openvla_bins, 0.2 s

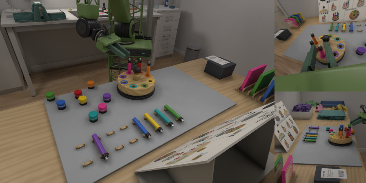R -45 -159 743, 78 60 -18, -52 46 -72, 25. Base. Camera 442, 6 -82 -57

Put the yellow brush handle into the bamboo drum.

134 129 110 144 124 143 62 128 128 128
